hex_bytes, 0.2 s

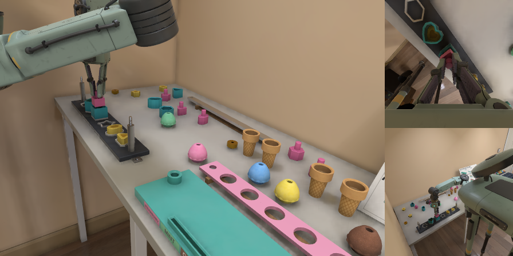R -295 260 845, 0 100 0, 100 0 -6, 13. Base. Camera 370, 2 41 91, 100 -6 0

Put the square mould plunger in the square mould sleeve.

8037FD893800800800FFF800800800
